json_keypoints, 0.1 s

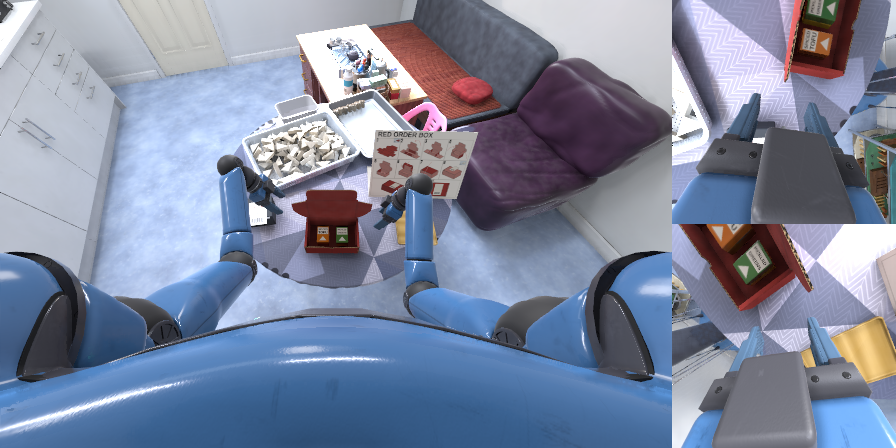R 510 -170 159, 4 33 -94, 92 -38 -9, 64. L 566 214 179, -1 -47 -88, -100 1 0, 64. Base. Head 0 62. Camera 94 0 897, 47 0 -88, 0 -100 0
{"right": {"points": [505.0, -209.9, 271.8, 471.1, -154.2, 162.5, 548.8, -186.3, 154.7]}, "left": {"points": [567.1, 271.0, 284.5, 524.3, 214.9, 178.7, 608.3, 214.1, 178.5]}, "base": [0.0, 0.0, 0.000], "head": [-0.001, 1.082]}

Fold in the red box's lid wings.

{"right": {"points": [524.3, -222.8, 275.6, 488.1, -165.7, 167.8, 569.7, -187.0, 162.3]}, "left": {"points": [567.2, 270.9, 283.9, 524.8, 214.8, 178.0, 608.8, 214.3, 177.9]}, "base": [-0.2, 0.0, 0.000]}
